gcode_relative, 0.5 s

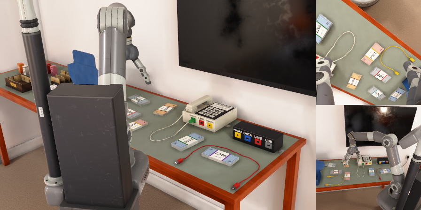R 605 94 302, 0 0 -100, 0 100 0, 152, tips 0 -93 176, 30 122 159, 0 90 178, -30 122 159. Base. Camera -1040 -432 905, 89 21 -40, 21 -98 -5

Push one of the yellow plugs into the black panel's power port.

G91 G1 X0.3 Y-2.2 Z-0.5
M100 (ring) 0.0 -0.9 1.9
M100 (base) 14.9 0.6 4.2
